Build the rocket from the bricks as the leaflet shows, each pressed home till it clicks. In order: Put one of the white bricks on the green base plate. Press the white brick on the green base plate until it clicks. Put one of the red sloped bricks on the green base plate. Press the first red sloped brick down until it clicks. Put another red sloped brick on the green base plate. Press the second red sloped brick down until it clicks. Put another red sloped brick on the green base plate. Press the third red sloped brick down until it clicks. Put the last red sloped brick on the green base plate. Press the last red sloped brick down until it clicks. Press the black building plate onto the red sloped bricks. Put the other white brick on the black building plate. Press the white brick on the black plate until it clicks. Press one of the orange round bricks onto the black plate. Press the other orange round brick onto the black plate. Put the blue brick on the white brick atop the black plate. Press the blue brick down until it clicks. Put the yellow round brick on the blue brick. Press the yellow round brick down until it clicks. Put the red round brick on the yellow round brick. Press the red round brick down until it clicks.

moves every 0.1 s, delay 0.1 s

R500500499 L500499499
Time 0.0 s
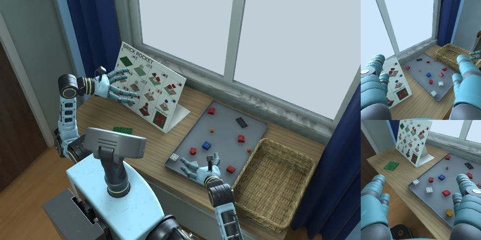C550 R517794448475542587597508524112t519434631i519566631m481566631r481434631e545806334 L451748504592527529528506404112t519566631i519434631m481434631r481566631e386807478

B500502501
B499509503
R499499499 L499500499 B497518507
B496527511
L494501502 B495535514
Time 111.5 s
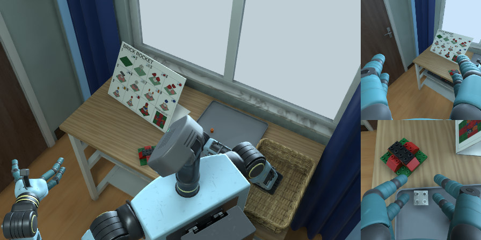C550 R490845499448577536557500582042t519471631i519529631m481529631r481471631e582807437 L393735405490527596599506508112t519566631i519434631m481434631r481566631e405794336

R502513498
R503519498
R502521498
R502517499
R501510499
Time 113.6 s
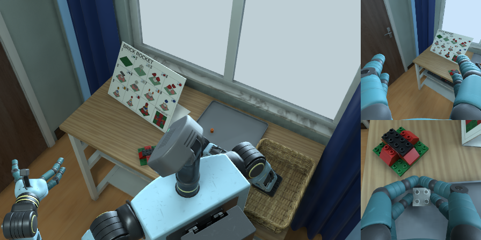C550 R490854499448577536557500582000t519491626i519504624m481522631r481480631e581808435 L393735405490527596599506508112t519566631i519434631m481434631r481566631e405794336

hold
Rm500495500r500502500
Rm500494500
Rt500499501m500493499r500505500
Rm500493499
Rm500492498r500506499
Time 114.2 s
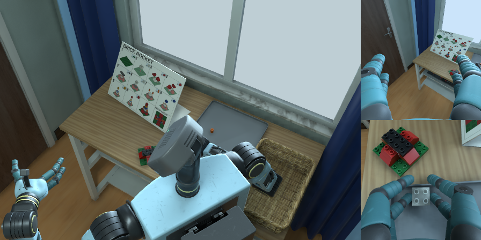C550 R490854499448577536557500582021t519481631i519518631m481522632r481478632e581808435 L393735405490527596599506508112t519566631i519434631m481434631r481566631e405794336

R501493500r500507499
R500482500500501500500m500492498r500507498
R494473501500505500500m500491498r500508498
R485471503500512500500m500491497r500509497
R477476505500518500500
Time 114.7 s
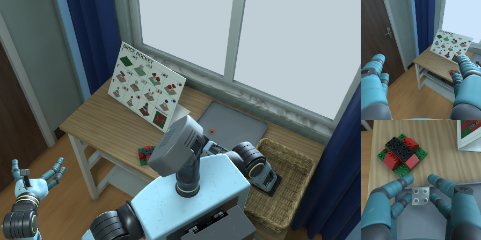C550 R489848499449578538560500580021t519481631i519519631m481521632r481478632e581808435 L393735405490527596599506508112t519566631i519434631m481434631r481566631e405794336

R472484507500522500500m500490497r500510497e454516497
R470491507500523500500m500490497r500511497
R470494507501523500500
R471496506501523500500m500489496r500512496
R471497506501523500500
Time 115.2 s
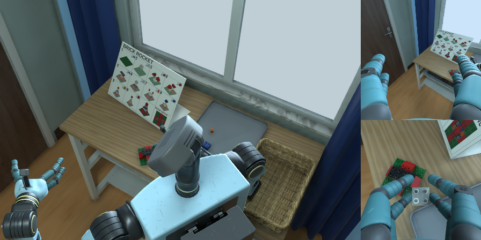C550 R477842503464578551582500558021t519481631i519519631m481521632r481478632e562814434 L393735405490527596599506508112t519566631i519434631m481434631r481566631e405794336

R471498506500523500500m500488496r500513496
R471498506500523500500r500513496
R474501505500520500500m500487496
R480505503501516500500r500514496
R488507502501510500500m500486495r500514495
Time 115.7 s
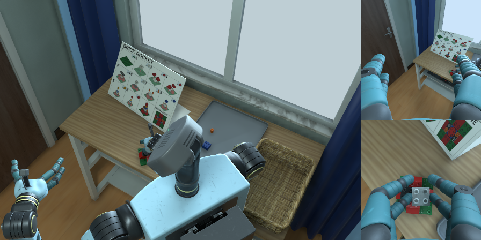C550 R465842506482578560596500528021t519481631i519519631m481521632r481478632e540814432 L393735405490527596599506508112t519566631i519434631m481434631r481566631e405794336

R495505501r500515495
R499502500500502500500
Rm500485495r500516495
hold
Rm500484495r500516494
R501500499r500517494
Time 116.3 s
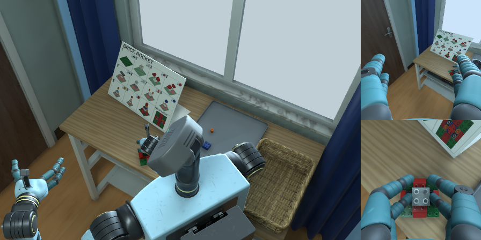C550 R463844506487578562598500521021t519481631i519519631m481521631r481479632e534813432 L393735405490527596599506508112t519566631i519434631m481434631r481566631e405794336

R499501498e501500503
R499503498m500483494r500517494
R499504499r500518494
R500505499m500482494
R501505499r500519493
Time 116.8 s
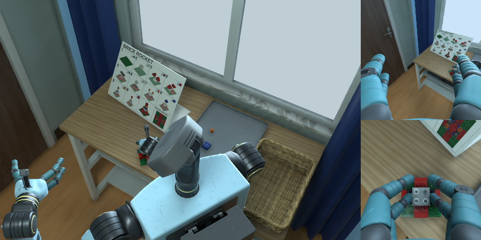C550 R462845506487578562598500521021t519481631i519519631m481521631r481479631e535813433 L393735405490527596599506508112t519566631i519434631m481434631r481566631e405794336

R501505499m500481494
R501504499
R501503500m500481493r500520493
Rm500480493
hold
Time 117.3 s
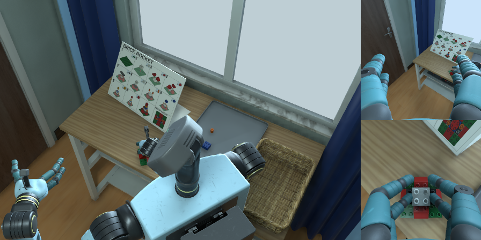C550 R462846506487578562598500521021t519481631i519519631m481521632r481479631e535813433 L393735405490527596599506508112t519566631i519434631m481434631r481566631e405794336

Rr500521493
Rm500479492r500521492
hold
Rt500490500i500509500m500509500r500491500
Rm500510500
Ri500508500m500510500
Rm500507500r500492500
Rm500501500r500498500
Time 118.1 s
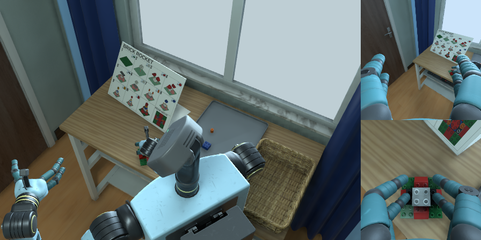C550 R462847506487578561598500521039t519472631i519527631m481530631r481472631e535813433 L393735405490527596599506508112t519566631i519434631m481434631r481566631e405794336

Rm500498500
Rr500502500
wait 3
R501488500t500512500i500488500m500487500r500512500
R501479501r500513500
R501480501t500513500i500487500m500487500r500513500
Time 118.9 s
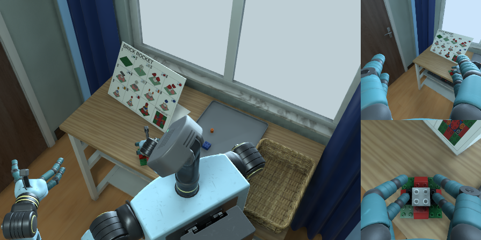C550 R462846506487578562598500521037t519474631i519526631m481527632r481473631e535813433 L393735405490527596599506508112t519566631i519434631m481434631r481566631e405794336

Rt500503499i500496499m500495499r500505499
Rt500511496i500484494m500483494r500516494
R501501500t500504500i500495500m500495500r500505500
Rt500508498i500489496m500488496r500511496
R501502500t500513494i500480490m500480489r500520490
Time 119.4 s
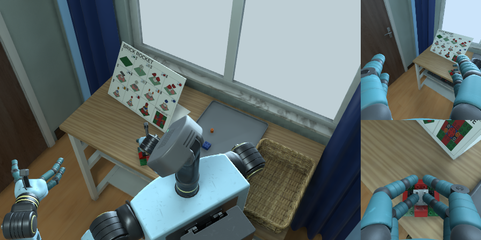C550 R462841506487578562598500521003t519490629i519509629m481508629r481491629e534813433 L393735405490527596599506508112t519566631i519434631m481434631r481566631e405794336

Rt500501499i500498499m500497499r500503499
Rt500496503i500506504m500506503r500495503
R501500499t500496503i500507504
R501501499
R501503499
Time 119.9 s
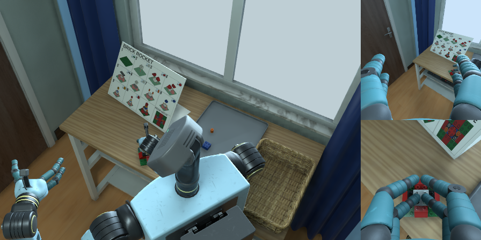C550 R462842506487578562598500521003t519489631i519509630m481509630r481491630e534813433 L393735405490527596599506508112t519566631i519434631m481434631r481566631e405794336

R502505500i500501500
R502507500
R502509500
R502510500
R501510500
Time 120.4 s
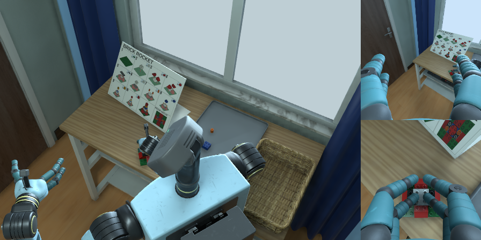C550 R462843506486577562598500521006t519489631i519511631m481511631r481489631e534813433 L393735405490527596599506508112t519566631i519434631m481434631r481566631e405794336

hold
hold
R502504500m500499500
R502499500
R502498500
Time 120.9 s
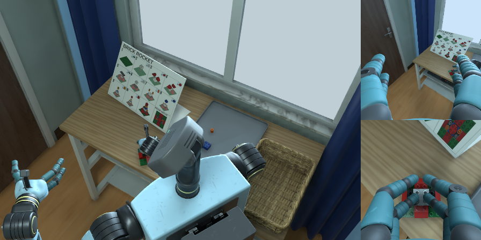C550 R462844506486577562598500521006t519489631i519511631m481511631r481489631e534813433 L393735405490527596599506508112t519566631i519434631m481434631r481566631e405794336

hold
hold
hold
hold
R503489501t500495500i500506500m500506500r500495500
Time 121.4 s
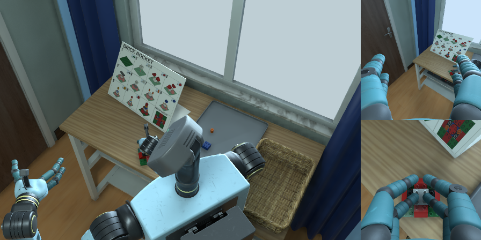C550 R462843506487578562598500521006t519489631i519511631m481511631r481489631e534813433 L393735405490527596599506508112t519566631i519434631m481434631r481566631e405794336

R508479503500498500500t500490500i500511500m500511500r500490500e505499506
R523477510500494500500i500510500e520503508
R541485518500489500500e538505510
R554494524500485501500
R560498527501482501500
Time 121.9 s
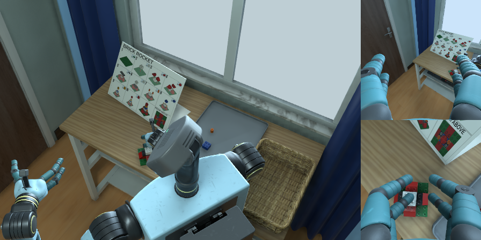C550 R470837510482578560596500529026t519479631i519521631m481521631r481479631e540814435 L393735405490527596599506508112t519566631i519434631m481434631r481566631e405794336

R561501528501482500500
R561503527501482500500e560492511
R560504527500482500500
R560505527500482500500
R561505527500482501500
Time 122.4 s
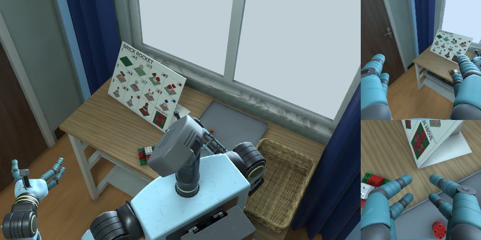C550 R496838522466577553584500554027t519479631i519522631m481522631r481479631e565812439 L393735405490527596599506508112t519566631i519434631m481434631r481566631e405794337

R561506527500482501500
R561506526501482501500
R560506527501482501500
R559507526500483500500
R555507525500484500500
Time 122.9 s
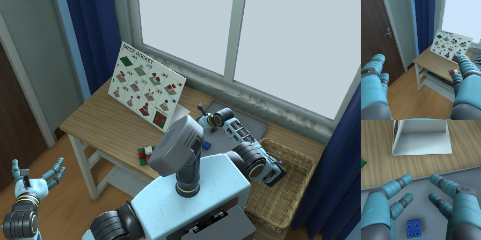C550 R521841533452577543566500575027t519479631i519522631m481522631r481479631e585803443 L393735405490527596599506508112t519566631i519434631m481434631r481566631e405794336

R544510519500487500500
R531512513501491501500
R516509506
R507505501
hold
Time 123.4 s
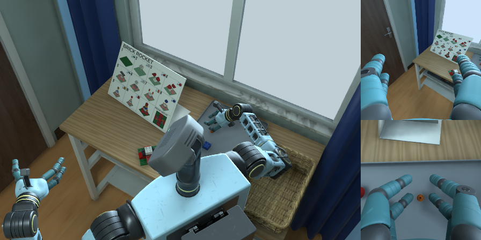C550 R536845540445576535554500584027t519479631i519522631m481522631r481479631e590797448 L393735405490527596599506508112t519566631i519434631m481434631r481566631e405794336

hold
hold
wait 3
R499500499
hold
hold
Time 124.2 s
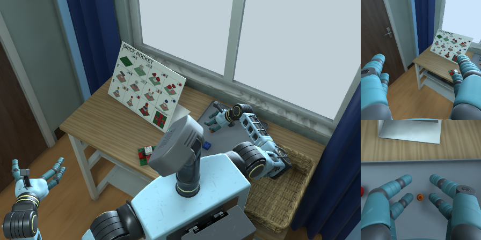C550 R536846540445576535554500584027t519479631i519522631m481522631r481479631e590797448 L393735405490527596599506508112t519566631i519434631m481434631r481566631e405794336

hold
R501507499
R501516499499499499500
R500521498
R500519498
R500512498
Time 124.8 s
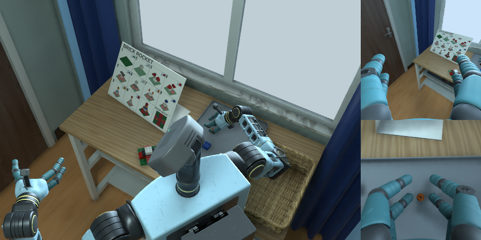C550 R536850540446577534554500584027t519479631i519522631m481522631r481479631e588798448 L393735405490527596599506508112t519566631i519434631m481434631r481566631e405794336

hold
hold
hold
Rm500492500r500508500
Rm500493501
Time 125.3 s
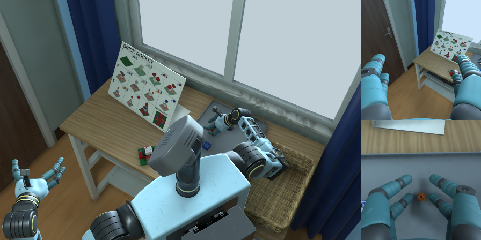C550 R536853540446577534553500584027t519479631i519522631m481522631r481479631e587799448 L393735405490527596599506508112t519566631i519434631m481434631r481566631e405794336

Rm500493501r500508500
Rm500494500r500506500
Rm500494499
Rm500491498r500507499
Rm500489497r500510498
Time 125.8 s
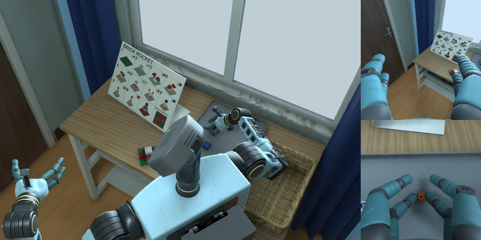C550 R536853540446577534553500584027t519479631i519522631m481514632r481486632e587799448 L393735405490527596599506508112t519566631i519434631m481434631r481566631e405794336

Rm500488496r500512496
Rm500487495r500514495
Rm500486495r500513495
hold
hold
R500489499
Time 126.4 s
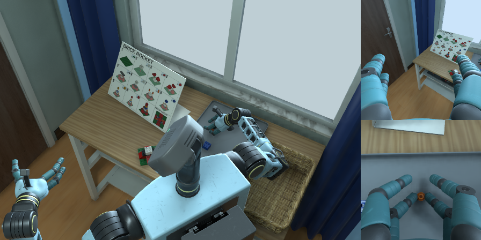C550 R536853540446577534553500584027t519479631i519522631m481513632r481487633e587799448 L393735405490527596599506508112t519566631i519434631m481434631r481566631e405794336

R497478498500499500500
R484469493500494500500
R469469486500488501500
R455475479500483501500
R448484475500480501500
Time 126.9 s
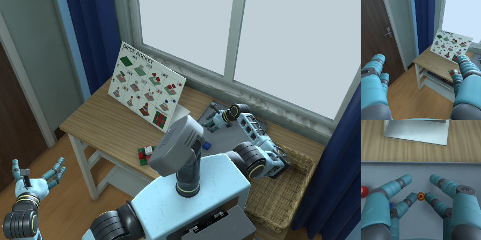C550 R532845538444577531549500587027t519479631i519522631m481513632r481487633e589798449 L393735405490527596599506508112t519566631i519434631m481434631r481566631e405794336

R445489474500479500500
R444491473500479500500
R444492473500478501500
R443493473500478501500
R443493473500478501500
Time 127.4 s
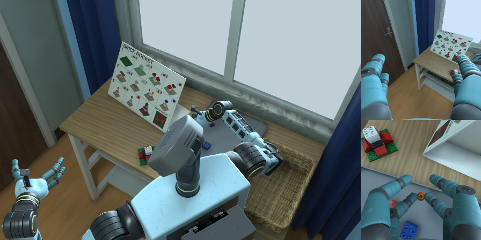C550 R508840526437577513521500598027t519479631i519522631m481513632r481487633e582799454 L393735405490527596599506508112t519566631i519434631m481434631r481566631e405794336

R443494473500478501500
R443495472500478500500
R444496473500478500500
R445496473500479500500
R448496475499480501500
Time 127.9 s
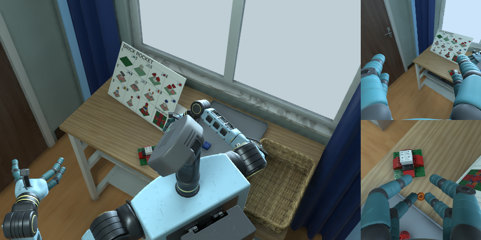C550 R483838514437577492488500599027t519479631i519522631m481513632r481487633e568800461 L393735405490527596599506508112t519566631i519434631m481434631r481566631e405794336

R458501479500484501500
R471506485500489501500
R485506492500494500500
hold
R500500499
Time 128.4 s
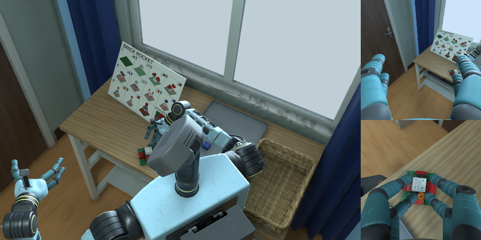C550 R466839506439576478466500594027t519479631i519522631m481513632r481487633e554799464 L393735405490527596599506508112t519566631i519434631m481434631r481566631e405794336

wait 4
R502500500
hold
hold
hold
R501501500
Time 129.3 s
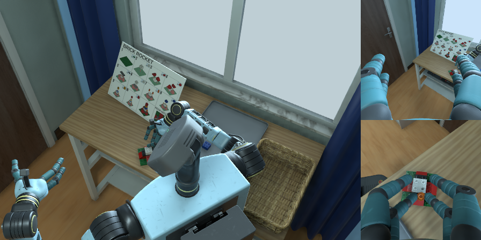C550 R466839506440577478466501594027t519479631i519522631m481513632r481487633e554799464 L393735405490527596599506508112t519566631i519434631m481434631r481566631e405794336

R502503500
R502507500
R501511500
R500512500
R500511499
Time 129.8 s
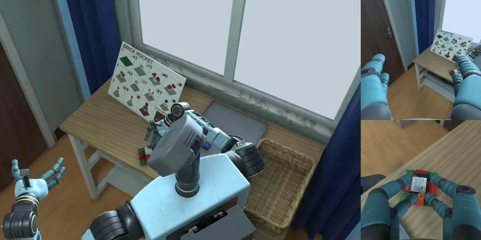C550 R466842506440577478466501594027t519479631i519522631m481513632r481487633e554800464 L393735405490527596599506508112t519566631i519434631m481434631r481566631e405794336

R500508499
R500506499
R500504500
R501503500
hold
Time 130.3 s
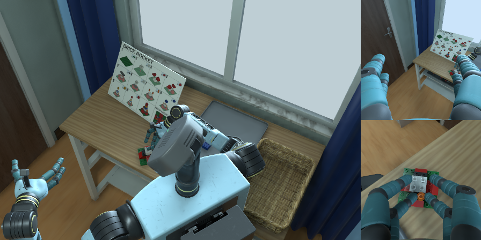C550 R466845506440577478466501594027t519479631i519522631m481513632r481487633e552800464 L393735405490527596599506508112t519566631i519434631m481434631r481566631e405794336

R501501499
R501500499
hold
hold
hold
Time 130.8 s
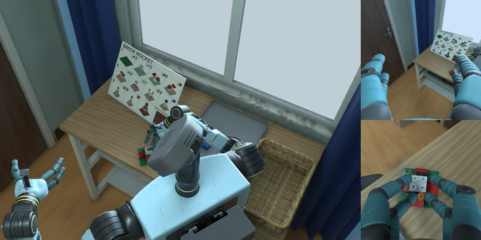C550 R466846506440577478466501594027t519479631i519522631m481513632r481487633e552800463 L393735405490527596599506508112t519566631i519434631m481434631r481566631e405794336

hold
R501501499
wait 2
R501502500
hold
R501502500
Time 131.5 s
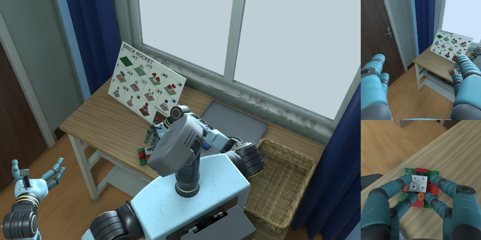C550 R466846506440577478466501594027t519479631i519522631m481513632r481487633e552800463 L393735405490527596599506508112t519566631i519434631m481434631r481566631e405794336

R501502499
R501502499
R501503499
hold
hold
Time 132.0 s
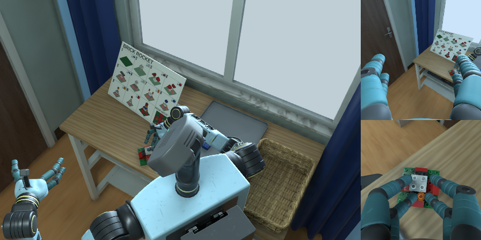C550 R466847506440577478466501594027t519479631i519522631m481513632r481487633e552800463 L393735405490527596599506508112t519566631i519434631m481434631r481566631e405794336

R501502499
hold
hold
R501501499
R501500500
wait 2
R501500499t500499500i500501500m500508500r500492500
Rm500507499r500493500
Rm500506499r500494499
Rm500507499r500493500
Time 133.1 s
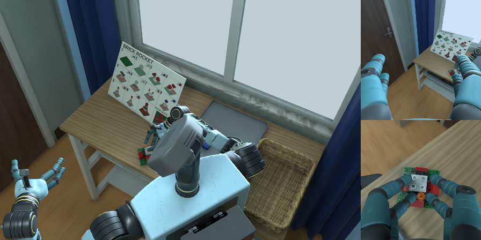C550 R466847506440577478466501594028t519478631i519522631m481517632r481483632e552800463 L393735405490527596599506508112t519566631i519434631m481434631r481566631e405794336

Rr500496500
Rm500503500r500498500
Rr500500499
Rr500500499
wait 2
R501487500t500501500i500499500m500499500r500501500
R503473500500501500500
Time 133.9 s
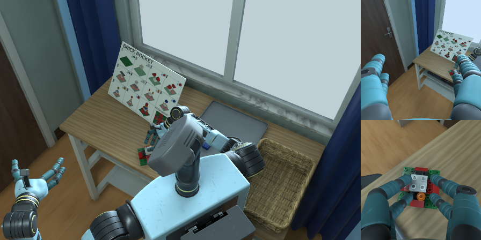C550 R466847506440577478466501594029t519478632i519523631m481523631r481478631e552800463 L393735405490527596599506508112t519566631i519434631m481434631r481566631e405794336

R512459500501503499500
R524454500501506497500m500499500
R541462500502509495500
R556475500502512493500
R565489501501515491500
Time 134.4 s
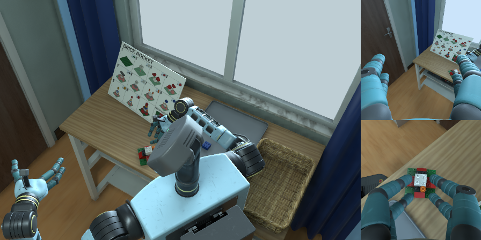C550 R472832507441579483472500596027t519479631i519522631m481522631r481479631e561799464 L393735405490527596599506508112t519566631i519434631m481434631r481566631e405794337

R568497501501516490500
R569502501500516490500e553487485
R569505501500516490500
R569505502500516490500
R568506502499516490500
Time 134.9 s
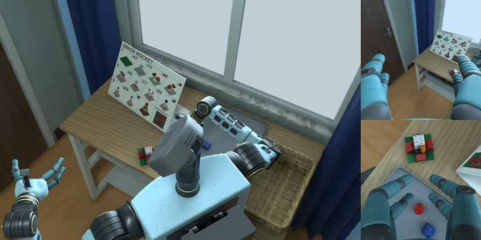C550 R501830508450586498495500600027t519479631i519522631m481522631r481479631e584795457 L393735405490527596599506508112t519566631i519434631m481434631r481566631e405794336

R568506503499515490500
R568507503498516489500
R568508502498516489500
R568508502498516489500
R568509502497516490500
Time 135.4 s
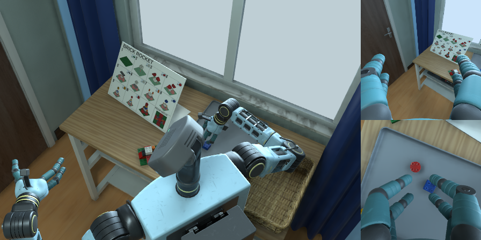C550 R530833509463593507519500598027t519479631i519522631m481522631r481479631e601786448 L393735405490527596599506508112t519566631i519434631m481434631r481566631e405794336

R569509503497516490500
R569510503496516490500
R568511503496516490500
R565516503496515490500
R560522502496514491500
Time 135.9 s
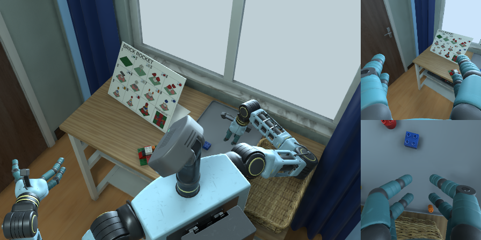C550 R559837511478597509541501591027t519479631i519522631m481522631r481479631e608783439 L393735405490527596599506508112t519566631i519434631m481434631r481566631e405794336

R545527501497510493500
R529527501498507495500
R514520500
hold
hold
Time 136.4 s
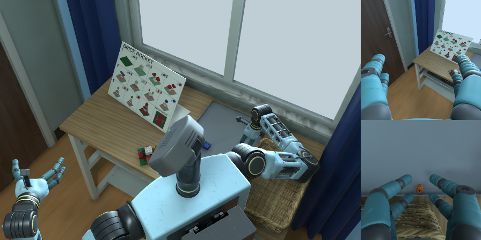C550 R577847512487599507554501584027t519479631i519522631m481522631r481479631e609783436 L393735405490527596599506508112t519566631i519434631m481434631r481566631e405794336

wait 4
R499500499
hold
hold
hold
R499507498
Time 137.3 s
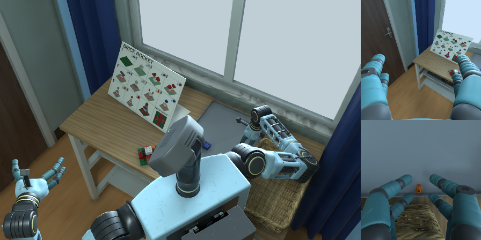C550 R577848512488599508554500584027t519479631i519522631m481522631r481479631e609783436 L393735405490527596599506508112t519566631i519434631m481434631r481566631e405794336

R497515497
R497520497
R498519498
R500513498
hold
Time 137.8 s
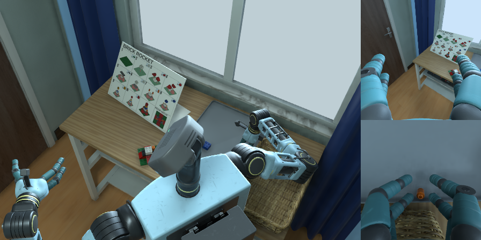C550 R576854511488599507554500584027t519479631i519522631m481522631r481479631e607785436 L393735405490527596599506508112t519566631i519434631m481434631r481566631e405794336

hold
hold
hold
Rm500492500r500508500
hold
Rm500492500r500508500
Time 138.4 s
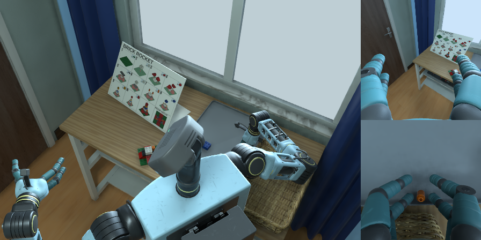C550 R576855511488599508554500584027t519479631i519522631m481521631r481480631e607786436 L393735405490527596599506508112t519566631i519434631m481434631r481566631e405794336

Rm500494500r500506500
Rm500494499r500506499
Rm500491498r500508498
Rm500489497r500511497
Rm500488497r500512496
Rm500487496r500513495
Rm500486495r500514495
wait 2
R499487499
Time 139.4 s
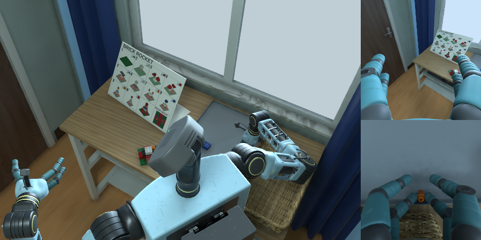C550 R576855511488599508554500584027t519479631i519522631m481514633r481487632e607786436 L393735405490527596599506508112t519566631i519434631m481434631r481566631e405794336

R494475499500499500500
R477469498500495500500
R458472496500491500500
R442480494500488500500e495494522
R434486493500486500500
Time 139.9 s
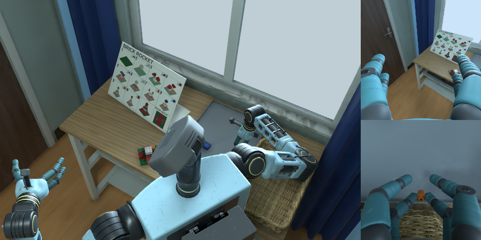C550 R567846510488599507548500588027t519479631i519522631m481514633r481487632e608784437 L393735405490527596599506508112t519566631i519434631m481434631r481566631e405794336

R432491493500485501500
R431493493500485501500
R431493493500485501500
R430494493500485501500
R430494492500485501500
